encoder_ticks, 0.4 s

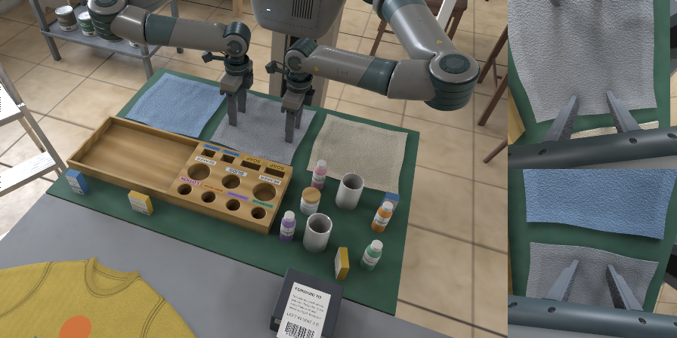R joints 84 24 -97 130 -100 87 17, 409 -52 776, 0 0 -100, -100 0 0, 56. L joints 86 35 -100 135 80 -84 10, 409 128 776, -1 0 -100, -100 0 1, 56. Torso joints 592. Camera 1239 329 1579, -61 -24 -76, -38 92 2
3001,2319,950,3527,908,3038,2238,56,3029,2452,913,3584,2953,1095,2166,56,592

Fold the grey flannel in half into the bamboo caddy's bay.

2998,2317,947,3524,904,3036,2238,51,3027,2453,911,3582,2950,1096,2163,52,592
